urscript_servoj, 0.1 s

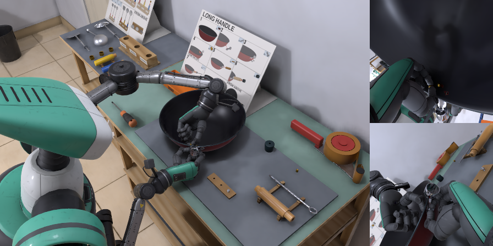R joints 19 6 -51 122 -46 -44 134, 499 124 85, 53 85 -3, 85 -53 -3, 0, tips 17 35 106, 19 54 108, 6 44 68, -10 41 60, -21 41 55. L joints 108 39 -91 75 131 -114 131, 490 128 88, -51 -77 -37, 47 -61 64, 0, tips 18 -36 106, 19 -54 107, 6 -44 69, -10 -40 61, -21 -40 56. Torso joints 110. Base. Camera 298 -659 952, 17 71 -68, 95 -30 -8
servoj([0.3390, 0.1041, -0.8909, 2.1223, -0.8102, -0.7592, 2.3439]) # right
rq_move(255) # right
set_thumb([0.017, 0.035, 0.106]) # right
set_index([0.019, 0.054, 0.108]) # right
set_middle([0.006, 0.044, 0.068]) # right
set_ring([-0.010, 0.041, 0.060]) # right
set_little([-0.021, 0.041, 0.055]) # right
servoj([1.8802, 0.6889, -1.5801, 1.3100, 2.2873, -1.9868, 2.2895]) # left
rq_move(255) # left
set_thumb([0.018, -0.036, 0.106]) # left
set_index([0.019, -0.054, 0.107]) # left
set_middle([0.006, -0.044, 0.069]) # left
set_ring([-0.010, -0.040, 0.061]) # left
set_little([-0.021, -0.040, 0.056]) # left
set_torso([0.110])
set_base([0.000, 0.000, 0.0000])

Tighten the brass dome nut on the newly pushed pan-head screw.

servoj([0.3401, 0.1044, -0.8909, 2.1228, -0.8079, -0.7599, 2.3421]) # right
set_thumb([0.018, 0.038, 0.104]) # right
set_index([0.019, 0.053, 0.107]) # right
set_ring([-0.010, 0.041, 0.059]) # right
servoj([1.8801, 0.6902, -1.5799, 1.3121, 2.2878, -1.9860, 2.2899]) # left
set_thumb([0.018, -0.046, 0.101]) # left
set_index([0.020, -0.047, 0.103]) # left
set_middle([0.006, -0.044, 0.066]) # left
set_ring([-0.010, -0.040, 0.059]) # left
set_little([-0.021, -0.040, 0.054]) # left
set_base([0.000, 0.000, 0.0003])
